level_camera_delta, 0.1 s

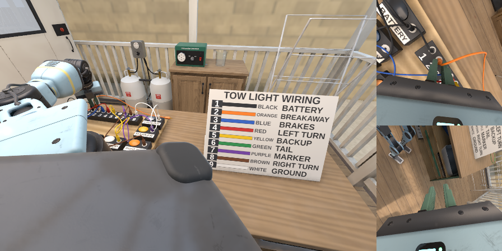R 446 245 -248, -17 81 56, 22 -52 83, 21. L -483 407 669, -11 97 20, 84 -2 54, 11. Base. Head 63 39. Camera 1358, 0 63 78, 100 0 0

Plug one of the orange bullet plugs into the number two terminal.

R500500500 L500504500500500500489 E499500
